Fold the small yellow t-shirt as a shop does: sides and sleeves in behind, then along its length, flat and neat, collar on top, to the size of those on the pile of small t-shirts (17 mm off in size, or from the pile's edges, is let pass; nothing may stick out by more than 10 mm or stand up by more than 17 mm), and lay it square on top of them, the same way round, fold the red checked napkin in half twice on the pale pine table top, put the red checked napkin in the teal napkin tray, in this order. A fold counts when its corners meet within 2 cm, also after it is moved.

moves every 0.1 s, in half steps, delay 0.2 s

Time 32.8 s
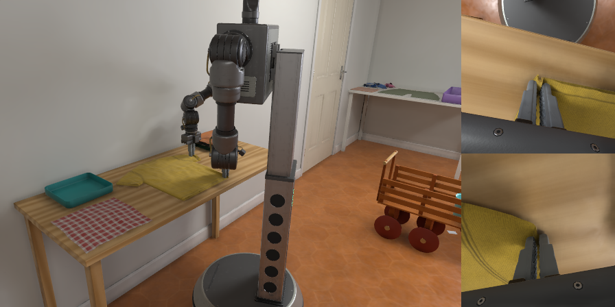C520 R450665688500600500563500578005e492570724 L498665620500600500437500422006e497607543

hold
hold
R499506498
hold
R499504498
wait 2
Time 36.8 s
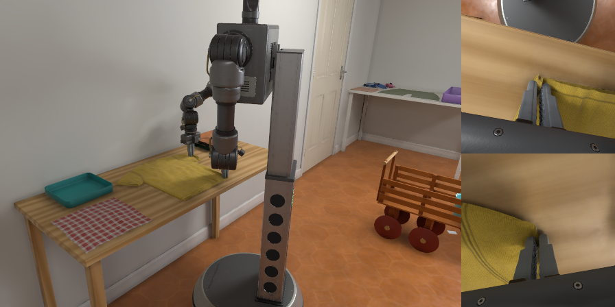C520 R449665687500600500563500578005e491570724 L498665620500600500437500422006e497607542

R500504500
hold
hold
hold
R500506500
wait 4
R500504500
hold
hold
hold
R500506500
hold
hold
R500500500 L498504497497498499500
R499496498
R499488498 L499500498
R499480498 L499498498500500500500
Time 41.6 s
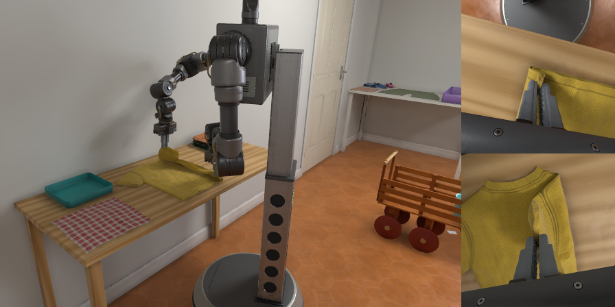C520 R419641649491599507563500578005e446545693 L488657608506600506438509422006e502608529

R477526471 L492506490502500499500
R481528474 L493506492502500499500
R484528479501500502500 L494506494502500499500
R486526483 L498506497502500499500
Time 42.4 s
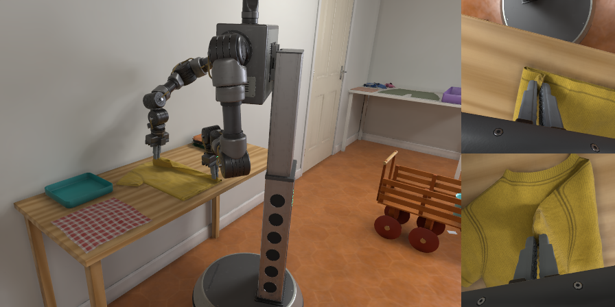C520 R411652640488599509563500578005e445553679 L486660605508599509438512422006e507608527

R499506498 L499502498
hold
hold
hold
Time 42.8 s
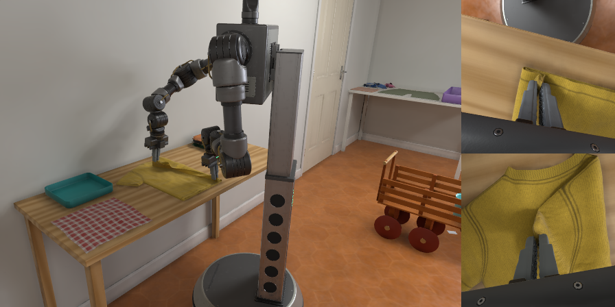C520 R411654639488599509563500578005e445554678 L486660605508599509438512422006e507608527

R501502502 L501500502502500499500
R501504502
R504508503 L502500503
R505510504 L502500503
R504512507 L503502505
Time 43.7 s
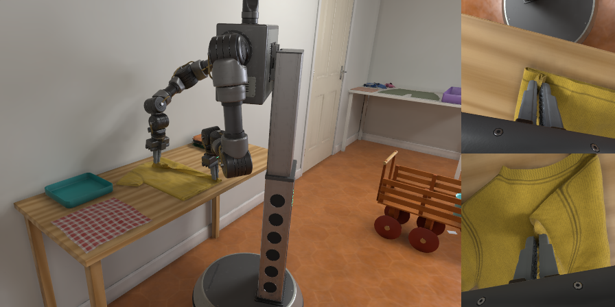C520 R412657641488599509563500578005e446555679 L487661606508599510438513422006e509607528

R506512506 L502502503502500499500
R505508504 L502502503
R502506503
hold
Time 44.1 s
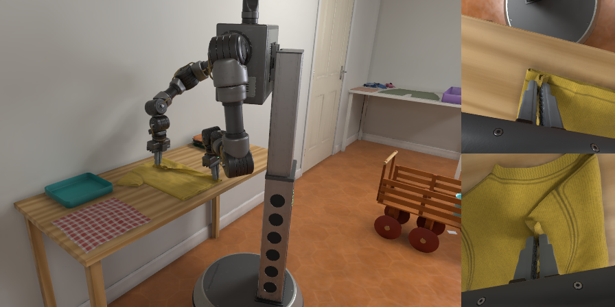C520 R413659642489599509562499578005e447557679 L487661607509599511438514423006e509607528

hold
hold
R498500497
R496500493 L498500497502500499500
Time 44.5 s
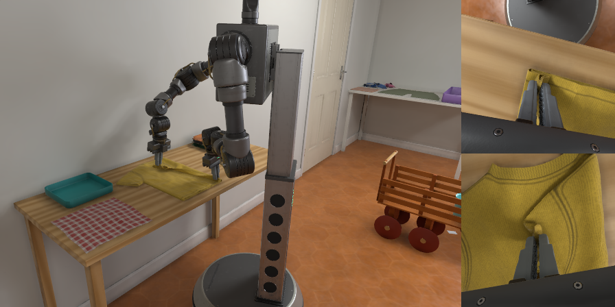C520 R413660642489599509562500578005e447557679 L488661607509599511438514423006e509607528

R491502489501500502500 L497500495
R490502485502502503500 L496500493502500499500
R490502485 L493500492502500499500
R490502485501500502500 L493500492503500498500
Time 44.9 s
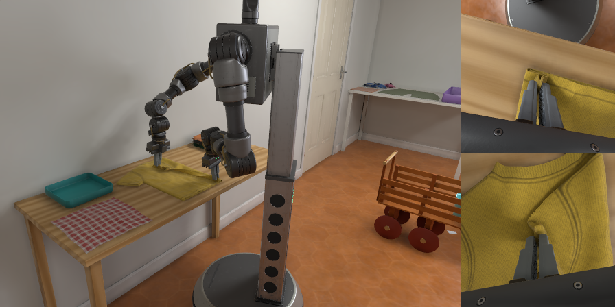C520 R411660640488599510563500578005e447557676 L487661606509599512438515423006e511607528

R490502490501500502500 L494500494
R492502490501500502509 L497500495501500497508
R493500492 L494500494
R495500491501500502519 L494500494500500500518
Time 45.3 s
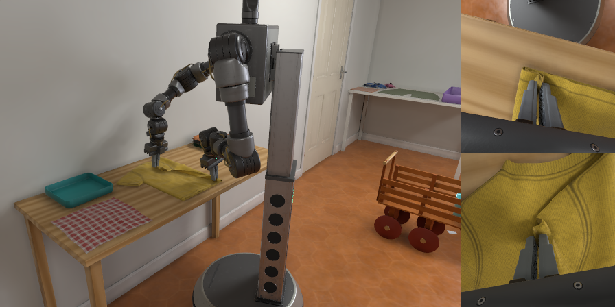C520 R409661638487599511563500578005e446558673 L486661605511598514438518423006e515607528

R493500492 L493500492
R492500490500500500510 L494500490500500500511
R492500490 L494500490
R492500490 L492500490
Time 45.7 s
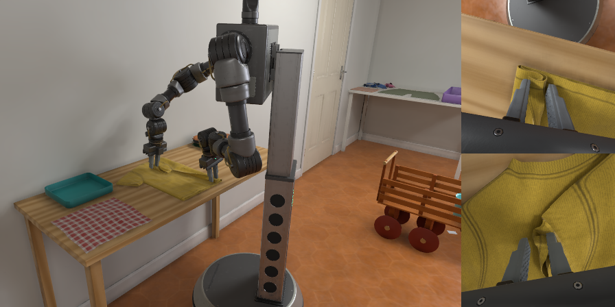C520 R408661636487598511563500578034e446558671 L484661603511598514438518423034e515606528

R495500491 L493500492
R497500495 L495500496
hold
L500500500500500500503
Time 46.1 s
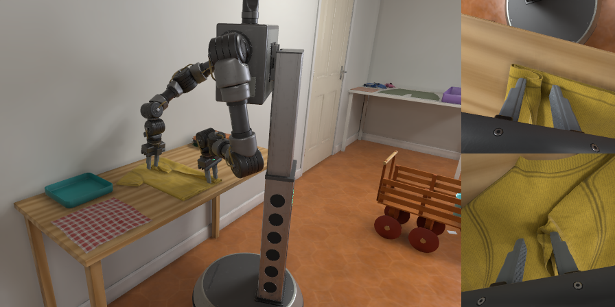C520 R407661634487599511563500578034e446558668 L483661602511598514438518423034e517606527

hold
hold
hold
hold
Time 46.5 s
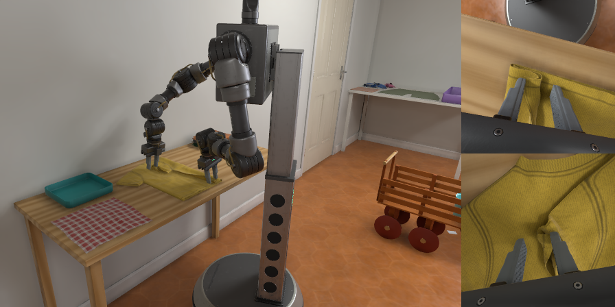C520 R407661634487599511563500578034e446558668 L483661602511598514439518423037e517606528

hold
R496500497 L498500497
R494500494501500502500 L493500492
R492500490 L491500489
R491502489502500503500 L490500485
R489502483502500503500 L486500483
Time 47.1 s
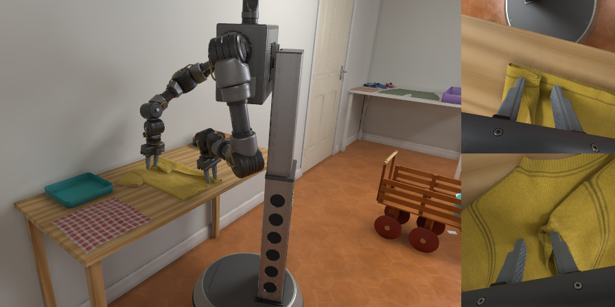C520 R406661634486598511563500578034e445558667 L482661601511598514438518423037e517606527

R488502482502500503500 L485500481499500503497
R485500481503500505500 L485500481
R485500481505500504500 L484500479498502501497
R485500481505500504500 L484498479498500501500
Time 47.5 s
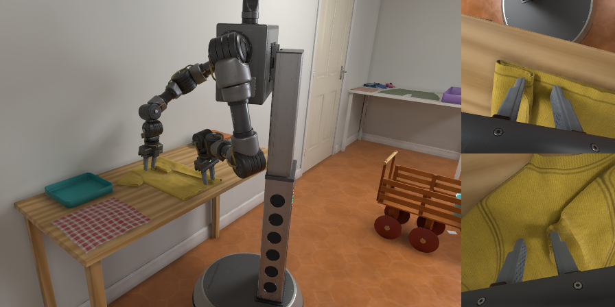C520 R403661630483598513563501578034e445558662 L479661597510599514438517423035e518606526

R486498483505500504500 L485496481497500502500
R484496484503500505500 L485494481497500504500
R483494482504500507500 L487492484497500504500
R486492483506500506500 L490490487495500503500
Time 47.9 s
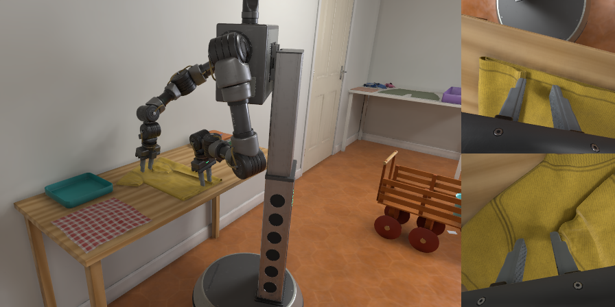C520 R400661626480597516563500578034e445559655 L476660593509599512438515423034e518606524

R492490486506500506500 L491488489493500504500
R494488490 L492484490496500505500
R496484493503500505500 L493482492496500505500
R498478492503500505500 L495480496495500503500
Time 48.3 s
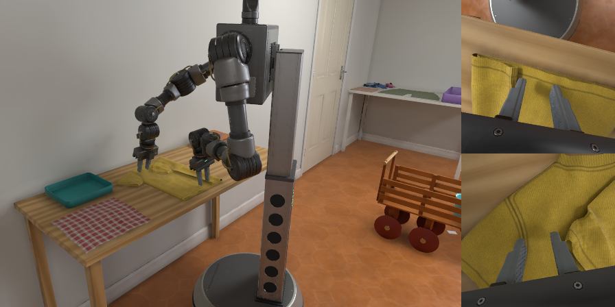C520 R398659623477595519563500578034e445558651 L474658590506599509438511423034e513606520

R501476493 L495480496495500503500
R502476495504500503500 L498482497497500502500
R503480496 L498484497497500502500
R503484496 L499486498
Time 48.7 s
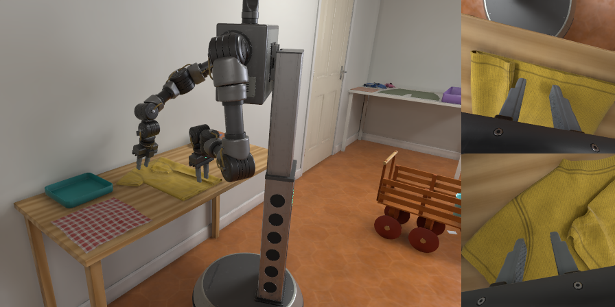C520 R398654622474594521563500578034e444556651 L473654589504600505437507422034e508607518

R502488499501500502500 L500490500498500501500
hold
L500498500
hold
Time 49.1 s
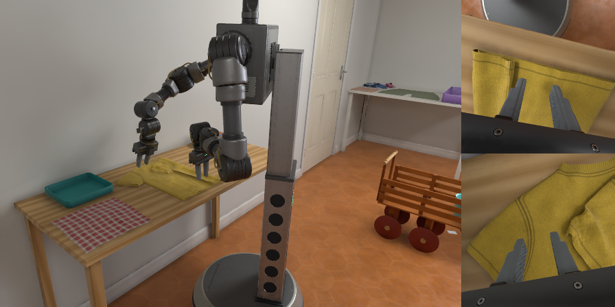C520 R398652621473594521563500578034e443555652 L473652589503600504437505422034e505607518

R500500500
hold
R501498502
R500498504 L499500503 B500500502
R500500504 B500500504
R500500504500502500500 L499500503500502500500 B499500507
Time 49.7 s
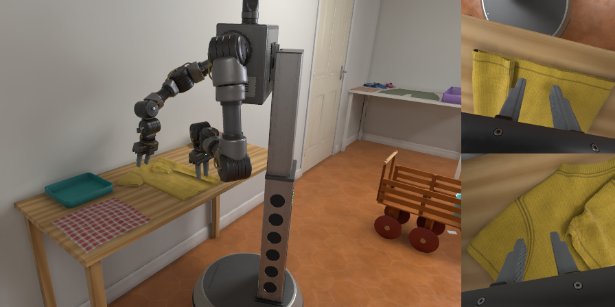C520 R398652622473594522563500578034e443554652 L473652589503600504437505422034e506607518

R501500506 L499500503 B499500509
R501500511500502500500 L498500505500502500500 B499500510
R502500515500502500500 L498500505500504500500 B499500512
R502500520500504500500 L498500508 B499500514
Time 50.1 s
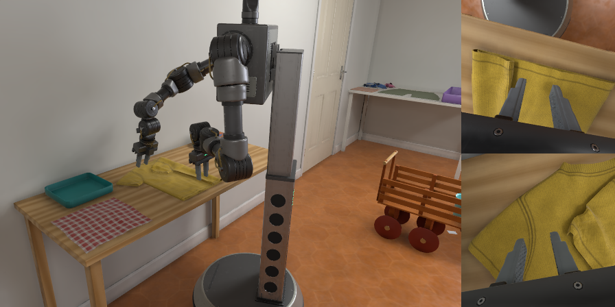C520 R398652620473594521562500579034e442555651 L473652589503600504438505422034e507607518

R503500521500506500500 L497500511500504500500 B499500516
R504500523500506500500 L498500513500506500500 B499500517
R504500528499506498500 L498498513500508500500 B499500519
R505500534500506500500 L498498513500508500500 B499500520
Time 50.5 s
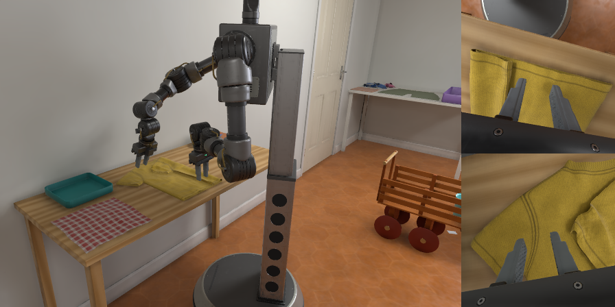C520 R397652618472594521561500579034e440555651 L473652588503600504439505421034e510607519

R504500537500508500500 L495500516500508500500 B498500521
R505500538500508500500 L496500518500508500500 B498500522
R506500540500508500500 L496500518500508500500 B498500523
R505500543500510500500 L496500518501508502500 B498500524
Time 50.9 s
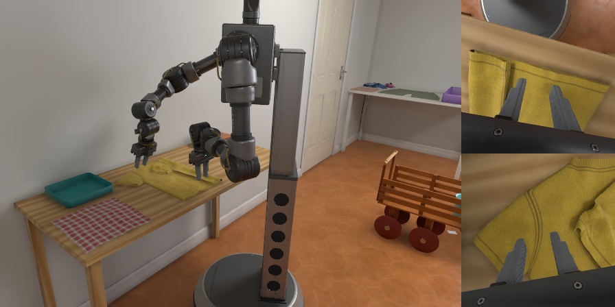C520 R397652617472594520560500580034e436555651 L473652587503600504439505421034e514608521

R505500543500510500500 L495500519500508500500 B498500524
R506500544500510500500e497494536 L496500521500510500500 B498500524
R507500546500510500500 L496500521500510500500 B498500524
R506500547500510500500 L496500521500510500500 B498500524
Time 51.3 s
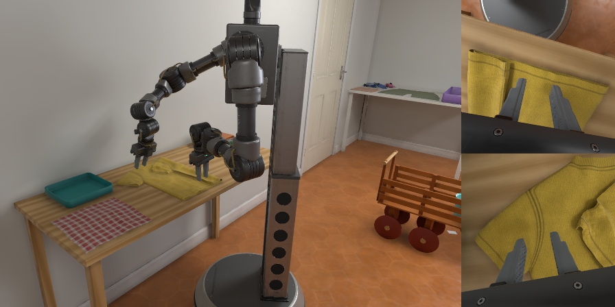C520 R397652616472594520560500580034e432555652 L473652587503600504441505420034e518608523

R506500547500510500500 L497500520500510500500 B499500524
R506500547500510500500 L496498521500510500500 B499500524
R505500545500510500500 L496500521500510500500 B498500523
R506500544502508499500 L495500519500510500500 B498500522
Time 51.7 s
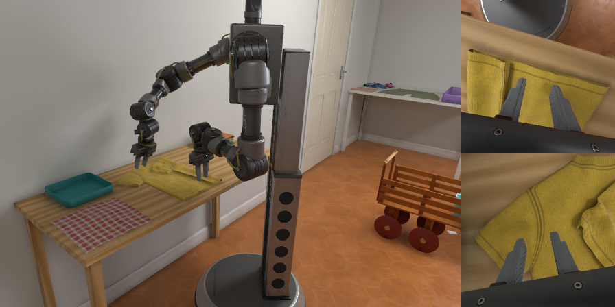C520 R397652616472594520559501580034e428554653 L473652587503600504440505420034e521608525

R508498544500508500500 L497500520500508500500 B498500521
R508500544500510500500 L497498520500508500500 B499500520
R505500543500510500500 L496500518500508500500 B499500518
R503500539500508500500 L495500516500508500500 B499500517
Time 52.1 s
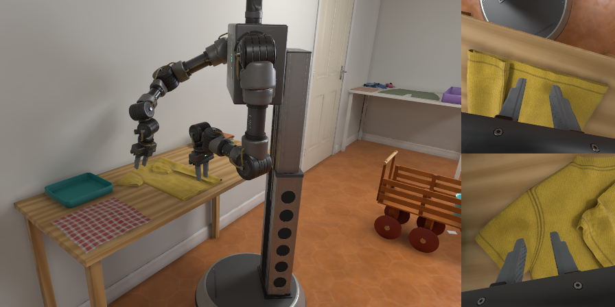C520 R397652616472594520559501581034e424554654 L473652587503600504440505420034e524608528

R504500537500508500500 L497500515500508500500 B498500516
R507500533500506500500 L499500514500508500500 B499500514
R508500530500506500500 L501500513500506500500 B499500512
R505500529499506498500 L498500513500506500500 B499500510
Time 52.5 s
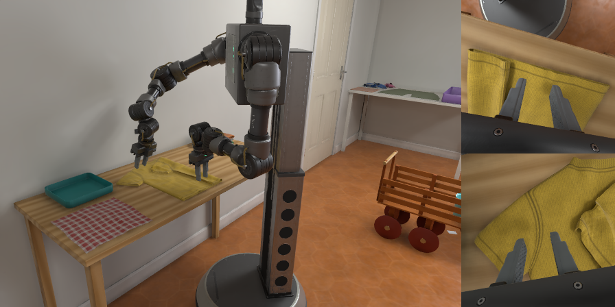C520 R397652617472594520560501580034e422554655 L473652587503600504440505420034e525608530

R503502526501506497500 L497500511500506500500 B499500508
R503500521 L499500510 B500500506
R503500514500504500500 L499498507500504500500 B500500504
R502500512 L498498505
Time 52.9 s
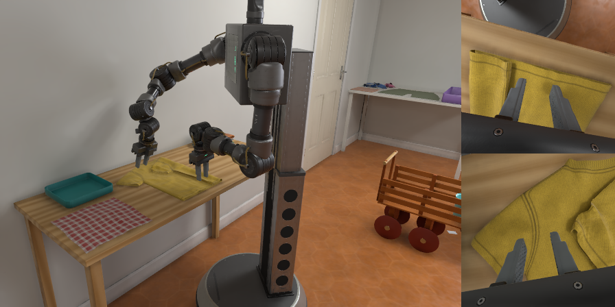C520 R398652619473594521561500579034e421554656 L473652588503600504439505421034e526607532

R503500510 L500500504
R502500508500502500500 L500500504500502500500
R501500506
hold
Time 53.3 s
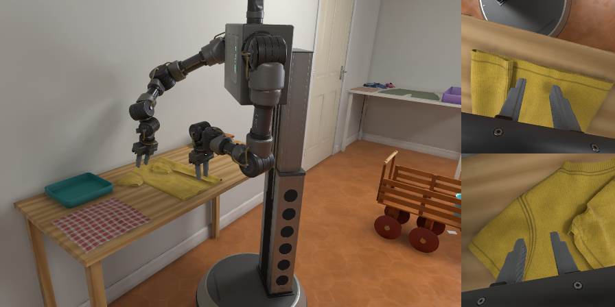C520 R398652621473594521562500579034e421554658 L473652589503600504438505422034e526607532

hold
L502500499
hold
hold
hold
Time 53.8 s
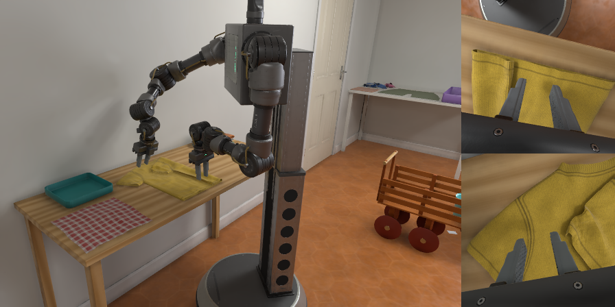C520 R398652621473594521563500578034e421554658 L473652589503600504437505422034e526607532

hold
Le506500506
hold
Le510498513
R495500496499500498500 L495500496
R491500491498500497500 L492500490
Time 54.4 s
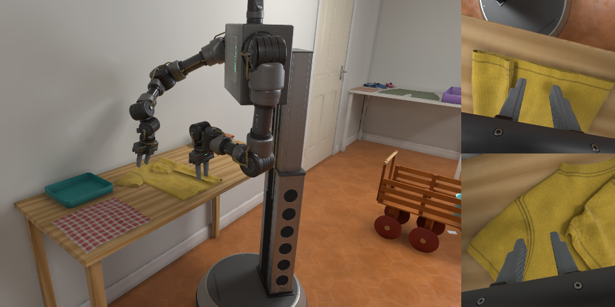C520 R398652621473594521563500578034e421554658 L473652589503600504437505422034e527607534

R487500484495500496500 L487500484498500501500
R482500480494500494500 L483500477
R477502476492500490500 L478502473
R476504472492500490500 L477504471498500501500e501500502
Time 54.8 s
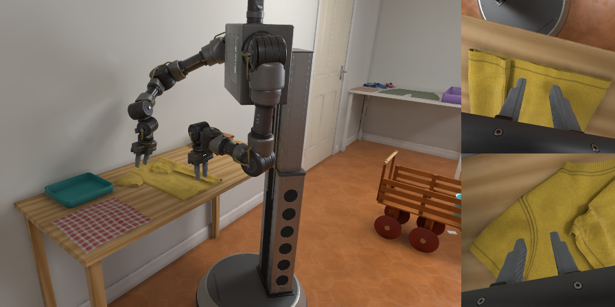C520 R396652619476595519563500578034e421554657 L471652587503600503437504422034e527607534

R475504471491500489500 L476504470e501500506
R475504471491500489500 L476506470497500504500e500500504
R475504471490500490500 L476508470e496500497
R476506472490500490500 L476508470
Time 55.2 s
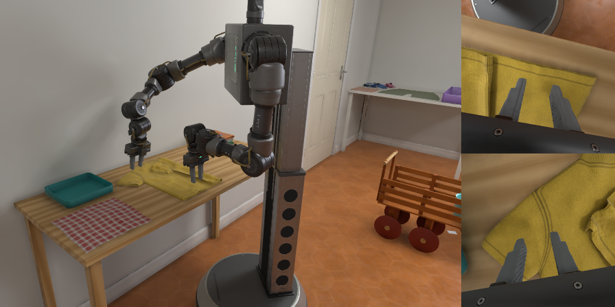C520 R391653614483598514563500578034e420553652 L466653581502600502437503422034e527607534

R476506472491500489500 L477508471498498501500
R477508471492500490500 L478510473497500502500
R479508470492500490500 L478512473
R480512472492500490500 L481516474
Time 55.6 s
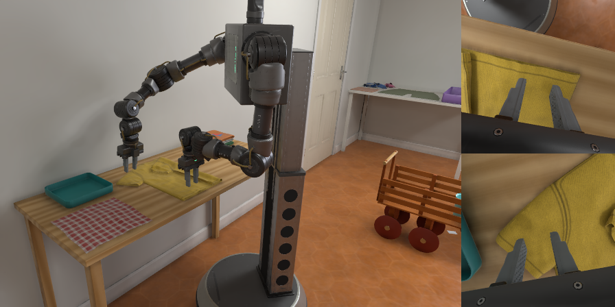C520 R386654608491599508563500578034e420553645 L462654575501600501437501422034e525607533

R479520475493500492500 L483522477
R483528477494500494500 L486526478
R488528482495500496500 L489524483
R491526489e534520422 L490520487
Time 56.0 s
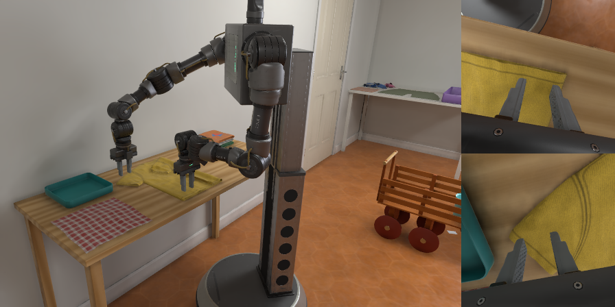C520 R382658603497600502563500578034e423555632 L458658570500600500437500422034e523607531

R492520493499502498500e536518432 L494516490
R489516492497502499500 L496514493
R492508493499500498500 L497510495
L496506497
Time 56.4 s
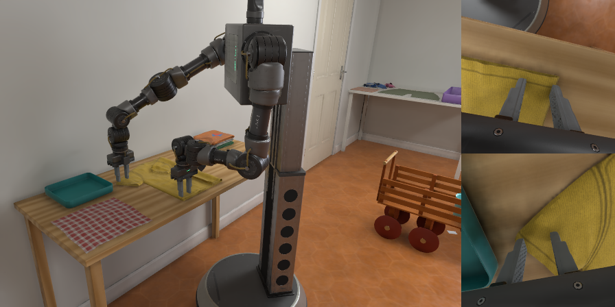C520 R380663600500600500563500578034e430559618 L456662567500600500437500422034e523607529

hold
hold
R500500500
hold
